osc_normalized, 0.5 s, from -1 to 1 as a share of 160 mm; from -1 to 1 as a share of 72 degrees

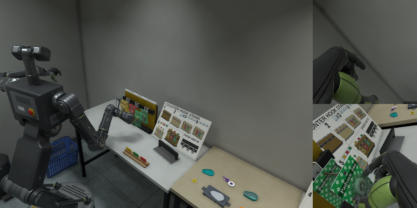R 503 -405 931, 79 -22 -58, -27 -96 -1, 28, tips 15 17 124, 15 75 125, 6 44 63, -10 43 56, -22 42 50. L 474 328 1123, 50 7 -86, -86 -12 -50, 38, tips 15 -10 124, 15 -83 126, 6 -44 74, -10 -41 66, -21 -39 59. Base. Camera -744 -1088 1829, 81 34 -47, 41 -91 5

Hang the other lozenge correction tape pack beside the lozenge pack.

[0.130, -0.024, -0.044, -0.023, -0.079, 0.000, 0.75, 0.000, 0.000, 0.000, 0.000, 0.000, 0.000, 0.000, 0.000, 0.000, 0.000, 0.000, 0.000, 0.000, 0.000, 0.000, 0.000, 0.000, 0.000, 0.000, 0.000, 0.000, 0.21, 0.000, 0.000, 0.000, 0.000, 0.000, 0.000, 0.000, 0.000, 0.000, 0.000, 0.000, 0.000, 0.000, 0.000, 0.000, 0.000, 0.000, 0.000]
